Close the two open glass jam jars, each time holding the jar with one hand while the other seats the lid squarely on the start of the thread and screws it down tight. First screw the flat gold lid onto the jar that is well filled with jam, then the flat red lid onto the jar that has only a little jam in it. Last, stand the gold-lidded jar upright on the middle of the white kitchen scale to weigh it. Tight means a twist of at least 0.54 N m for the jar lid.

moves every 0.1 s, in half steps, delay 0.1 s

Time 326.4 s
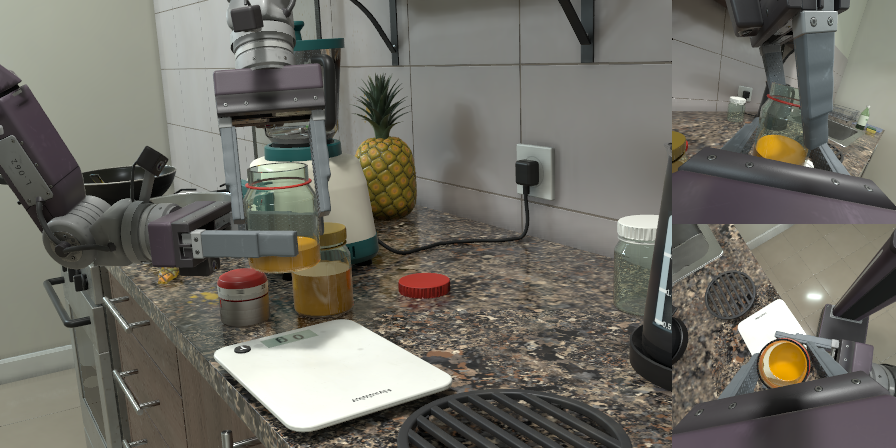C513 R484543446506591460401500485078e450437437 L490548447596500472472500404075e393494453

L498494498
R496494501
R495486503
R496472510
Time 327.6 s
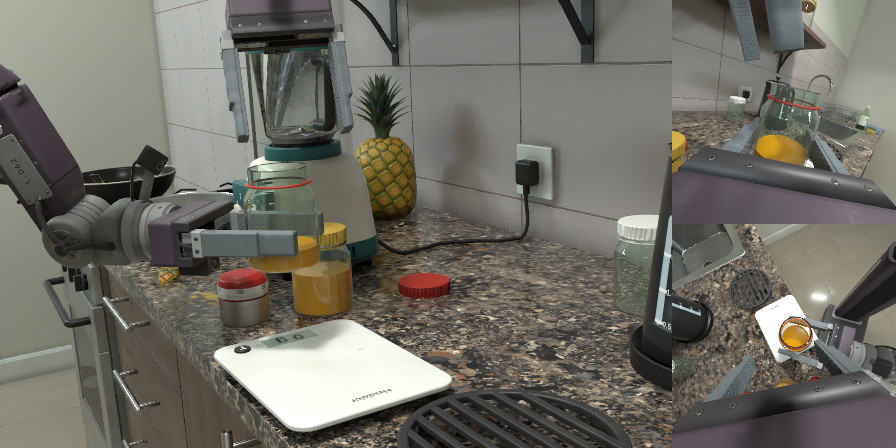C513 R489523461510592461403500474100e447436439 L490547447596500472472500404075e394493453

R571512574502454500500
R568530569502442498500
R561550562504428499500
R554568555504414501500
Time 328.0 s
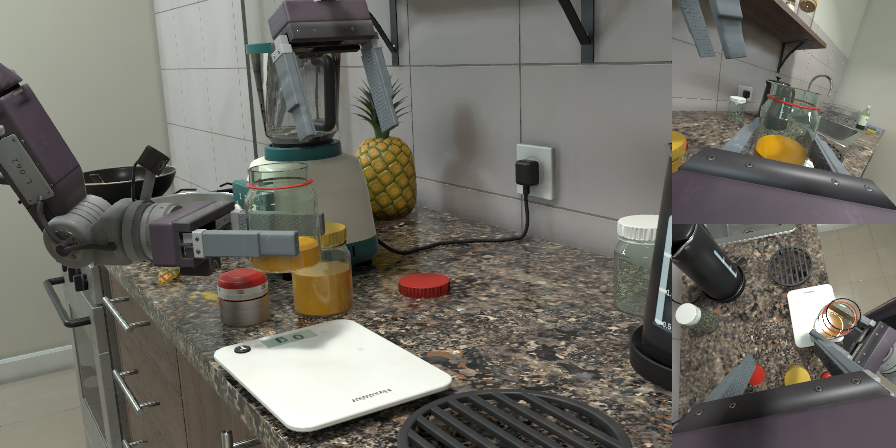C513 R504527477522592468418499442100e452449447 L491548447596500472472500404075e394493453

R548580552506402503500
R543588551506396503500
R541590551504394503500
R539592551503396505500
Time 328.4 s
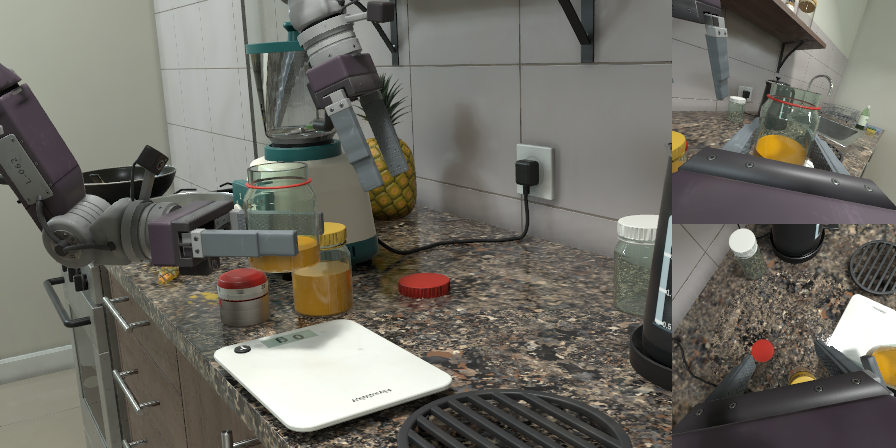C513 R514545488534594490475499403100e455454448 L490547447596500472472500404075e394493453

R537590550501396504500
R533584546502402502500
R528576539502412502500
R522560530502430502500
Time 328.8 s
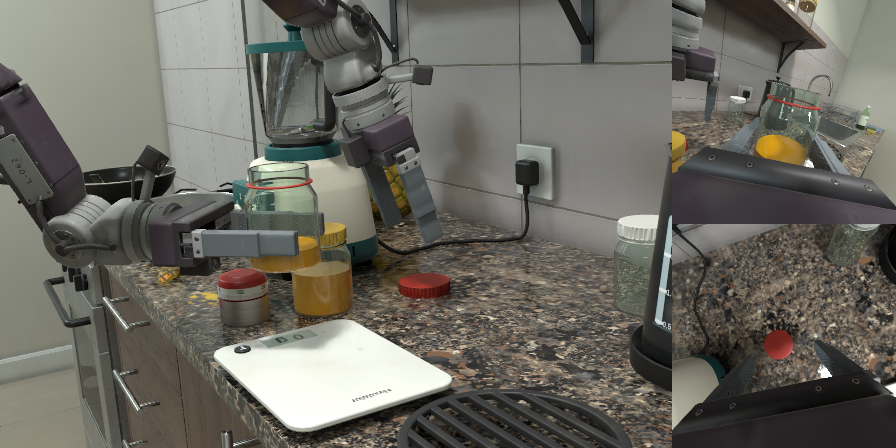C513 R522563498529595513544499410100e463465448 L490548447596500472472500404075e394493453

R513540520502450500500
R506522511502472500500
R500508502502488500500
hold
